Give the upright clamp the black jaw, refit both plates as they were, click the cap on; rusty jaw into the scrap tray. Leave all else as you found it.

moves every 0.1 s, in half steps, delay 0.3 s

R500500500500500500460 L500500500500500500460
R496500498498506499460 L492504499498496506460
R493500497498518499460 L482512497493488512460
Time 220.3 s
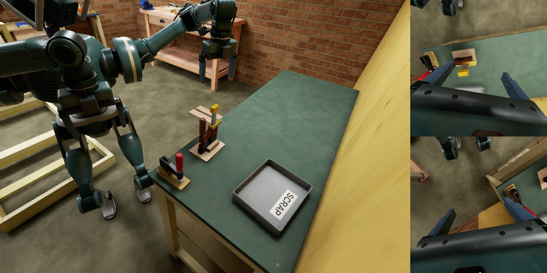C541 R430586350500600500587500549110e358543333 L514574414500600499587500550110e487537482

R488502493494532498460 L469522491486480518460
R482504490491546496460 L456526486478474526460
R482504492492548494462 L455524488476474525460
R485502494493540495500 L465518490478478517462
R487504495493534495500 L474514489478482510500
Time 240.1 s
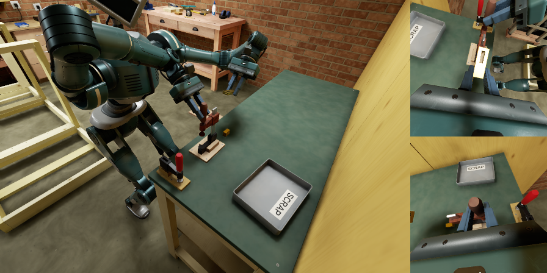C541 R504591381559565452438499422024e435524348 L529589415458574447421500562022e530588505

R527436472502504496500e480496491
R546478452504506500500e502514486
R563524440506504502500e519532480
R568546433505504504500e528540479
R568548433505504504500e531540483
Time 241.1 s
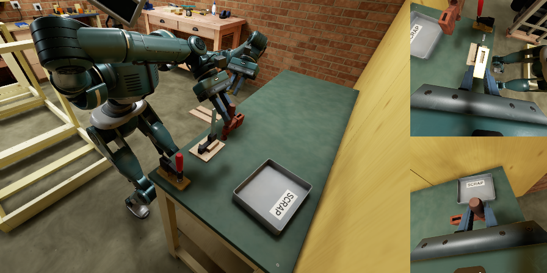C541 R524580360553570452433500426024e435530343 L529589415458574447421500562022e530588505

R565546439505504504500e544550508
R553550451505502504500e539546510
R539552464504502502500
R524546480
R511536494
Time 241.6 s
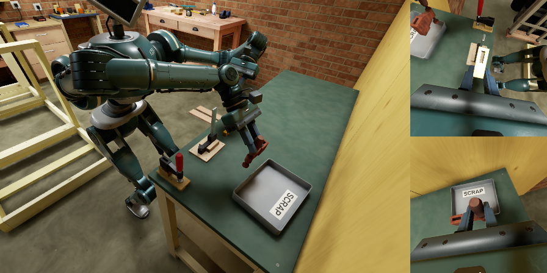C541 R542594342547575453430500429024e446542343 L529589415458574447421500562022e530588505

R502520501
R499504502
hold
hold
hold
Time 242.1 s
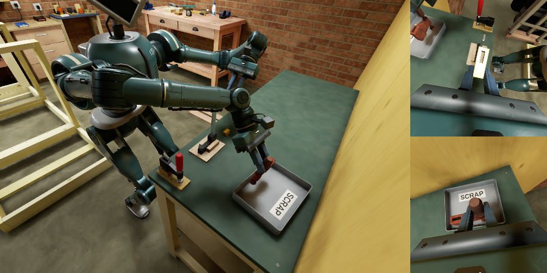C541 R548605336546576454429500430024e451550344 L529589415458574447421500562022e530588505

R497514501
R496530500501502498500
R496536498502502496500
R496530498502502496500
R496524500
R499516502
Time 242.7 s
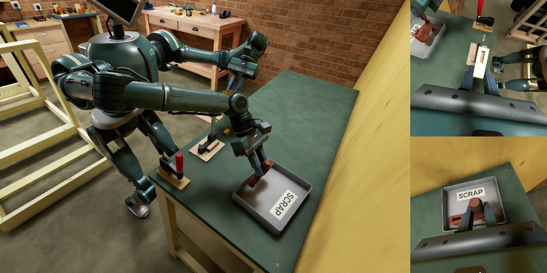C541 R548610336546576453428500430024e451552344 L529589415458574447421500562022e530588505

R499512502
R499512502
hold
R499506502
hold
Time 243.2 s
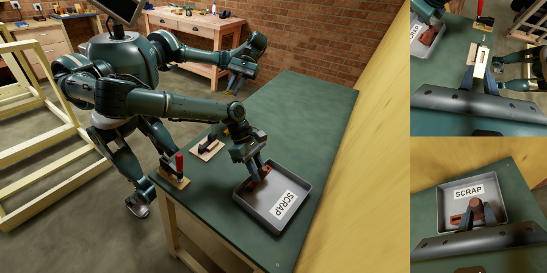C541 R547615336546575453428501431024e452555343 L529589415458574447421500562022e530588505

hold
R512508488502500501505
R526510474
R537518464
R540524463
R538534466
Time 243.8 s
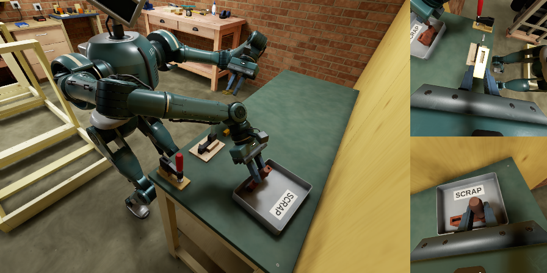C541 R549616334546576454428501431024e452555343 L529589415458574447421500562022e530588505

R537542470
R531550474
R525550478
R516546487
R509538493499498497500
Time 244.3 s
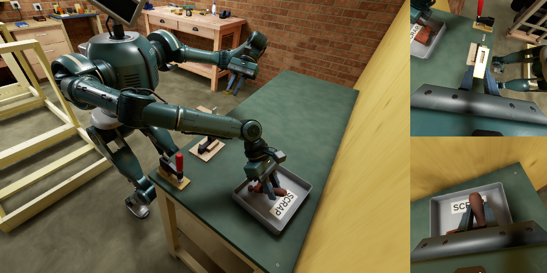C541 R559624324545576454428501431024e459566349 L529589415458574447421500562022e530588505

R505530498
R503526499
R502514501
R500504500
hold
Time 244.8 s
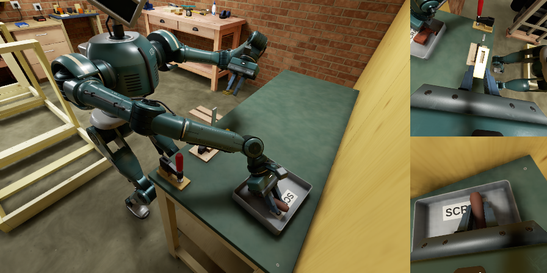C541 R562635321546576454428502430024e463577355 L529589415458574447421500562022e530588505

hold
R503506499500500500524
R503504499
hold
hold
hold
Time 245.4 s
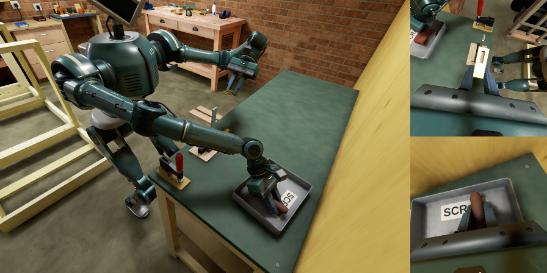C541 R562636321546576454428501430028e464578356 L529589415458574447421500562022e530588505

hold
R497502497
R497500497
R499486497
R499466497
